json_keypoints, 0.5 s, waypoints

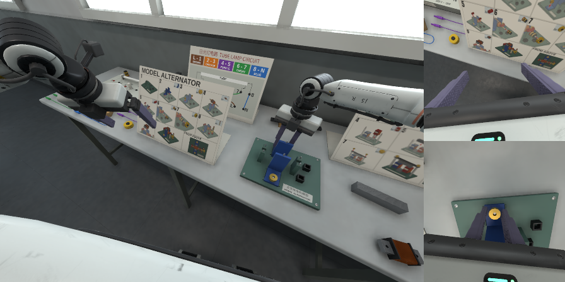R 575 -186 43, 0 0 -100, -47 -88 0, 35. L 429 342 192, 41 7 -91, 18 -98 0, 128. Base. Head 12 48. Camera 147 17 495, 65 14 -75, 21 -98 0
{"right": {"points": [574.5, -186.6, 162.6, 587.7, -161.7, 42.8, 561.5, -210.3, 42.5]}, "left": {"points": [380.1, 333.5, 301.4, 442.3, 269.3, 192.4, 416.3, 415.0, 192.2]}, "base": [0.0, 0.0, 0.000], "head": [0.214, 0.844]}

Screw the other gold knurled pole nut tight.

{"right": {"points": [575.3, -186.4, 162.3, 559.5, -163.4, 42.4, 590.4, -209.2, 42.2]}, "base": [-0.2, 0.0, 0.000]}
